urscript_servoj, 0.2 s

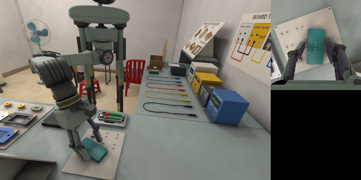R joints 52 94 -80 81 -80 80 -22, 857 -45 882, 24 30 -92, 78 -62 0, 58. Torso joints 593. Base. Camera 1161 16 1241, -86 21 -47, 21 98 5
servoj([0.9087, 1.6368, -1.3913, 1.4176, -1.3909, 1.3943, -0.3792])
rq_move(132)
set_torso([0.593])
set_base([0.000, 0.000, 0.0000])

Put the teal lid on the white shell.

servoj([0.9092, 1.6357, -1.3925, 1.4189, -1.3921, 1.3927, -0.3780])
rq_move(174)
set_base([0.000, 0.000, -0.0001])
